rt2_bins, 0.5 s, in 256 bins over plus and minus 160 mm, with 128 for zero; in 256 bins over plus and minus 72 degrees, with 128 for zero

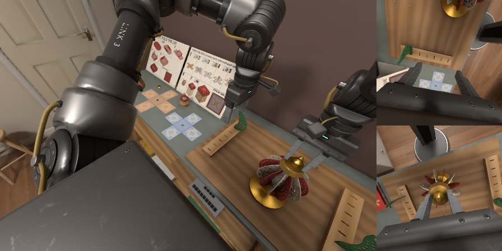R 470 -5 234, -20 2 -98, 13 99 0, 38. L 499 224 243, 0 0 -100, -100 4 0, 82. Base. Camera 106 58 594, 48 50 -72, 72 -69 0

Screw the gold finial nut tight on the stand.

0 129 128 128 126 108 128 166 128 128 128 128 128 128 64 128 128 128
